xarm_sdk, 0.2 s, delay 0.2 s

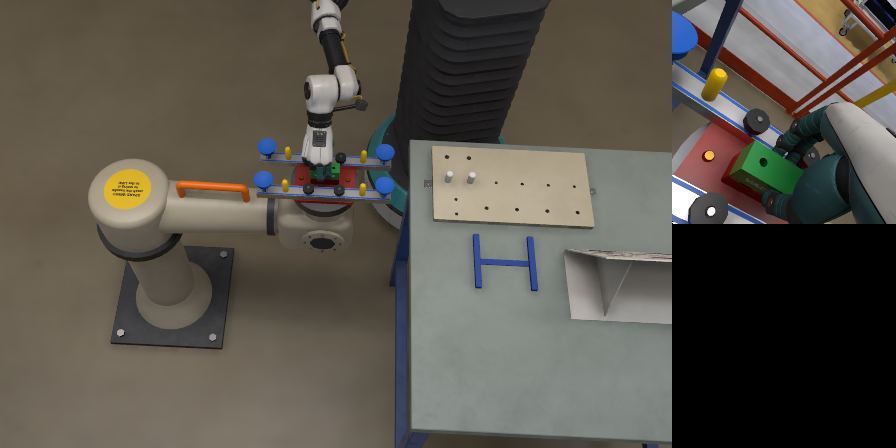R 435 -528 925, -1 1 -100, 98 -22 -2, 27, tips 15 24 125, 24 66 126, 7 66 125, -10 42 56, -22 41 51. Base. Camera 1438 -709 2524, -46 10 -88, 17 98 2
arm.set_servo_cartesian([435.4, -528.1, 924.8, -179.1, -0.6, 77.4])
arm.set_gripper_position(236)
arm.move_thumb(14.8, 24.4, 124.5)
arm.move_index(24.0, 65.9, 125.9)
arm.move_middle(6.6, 66.3, 125.4)
arm.move_ring(-10.0, 42.4, 56.1)
arm.move_little(-21.7, 41.4, 51.1)
base.move(0.0, 0.0, 0.0)

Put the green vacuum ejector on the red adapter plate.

arm.set_servo_cartesian([437.8, -508.4, 964.9, -179.1, -0.7, 81.0])
arm.set_gripper_position(319)
arm.move_thumb(14.7, 19.6, 124.3)
arm.move_index(23.2, 73.3, 125.8)
arm.move_middle(6.6, 72.7, 125.3)
arm.move_ring(-9.9, 40.4, 59.1)
arm.move_little(-20.7, 39.4, 53.1)
base.move(-0.1, 0.1, 0.0)
